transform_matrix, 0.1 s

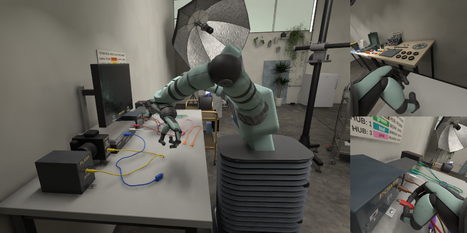R 676 -209 48, 48 -1 -87, -2 -100 0, 0, tips 14 29 90, 16 46 91, 6 37 53. L 440 409 142, 28 41 -87, 82 -57 0, 13, tips 14 -22 90, 14 -57 92, 5 -37 62. Base. Camera 346 1001 423, 10 -96 -27, -99 -10 -2
right matrix: 0.875 -0.019 0.484 0.676 -0.015 -1.000 -0.012 -0.209 0.484 0.003 -0.875 0.048; gripper: 0.000; thumb: 0.014 0.029 0.090; index: 0.016 0.046 0.091; middle: 0.006 0.037 0.053
left matrix: 0.494 0.821 0.285 0.440 0.712 -0.570 0.409 0.409 0.499 0.000 -0.867 0.142; gripper: 0.013; thumb: 0.014 -0.022 0.090; index: 0.014 -0.057 0.092; middle: 0.005 -0.037 0.062
base: 0.000 0.000 0.000

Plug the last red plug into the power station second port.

right matrix: 0.875 -0.027 0.483 0.679 -0.022 -1.000 -0.017 -0.209 0.484 0.004 -0.875 0.048; thumb: 0.019 0.052 0.075; index: 0.021 0.025 0.075
left matrix: 0.494 0.821 0.285 0.440 0.712 -0.570 0.409 0.409 0.499 0.001 -0.867 0.142
